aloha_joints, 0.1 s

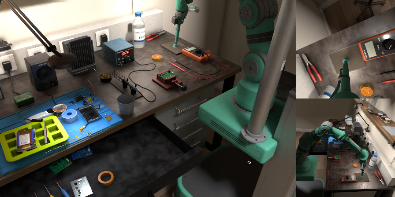R joints 11 26 16 85 -14 51 -103, 677 -121 95, 17 -4 -99, -97 19 -17, 0. Torso joints 401. Camera -424 922 805, 65 -50 -58, -61 -79 0
[0.191, 0.447, 0.276, 1.485, -0.241, 0.888, -1.800, 0.00, 0.401]

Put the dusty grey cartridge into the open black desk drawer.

[0.195, 0.443, 0.273, 1.484, -0.230, 0.892, -1.812, 0.00, 0.401]
